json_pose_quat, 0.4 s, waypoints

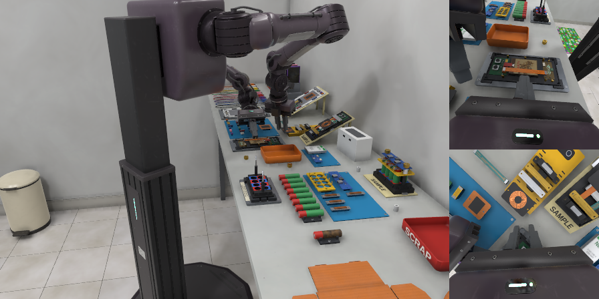R 482 -28 900, 27 8 -96, 26 -97 -1, 19. L 389 32 874, -46 -71 -53, -84 55 0, 0. Base. Camera -562 -950 1391, 58 72 -39, 77 -64 -3
{"right": {"position": [0.482, -0.028, 0.900], "rotation": [0.022, -0.982, -0.127, -0.139], "gripper": 0.019}, "left": {"position": [0.389, 0.032, 0.874], "rotation": [0.428, 0.415, -0.769, 0.233], "gripper": 0.000}, "base": [0.000, 0.000, 0.000]}

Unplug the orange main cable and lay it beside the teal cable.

{"right": {"position": [0.379, -0.003, 0.900], "rotation": [-0.037, -0.973, 0.162, -0.158]}, "left": {"position": [0.375, 0.017, 0.866], "rotation": [0.436, 0.410, -0.766, 0.234]}, "base": [0.000, 0.000, 0.001]}
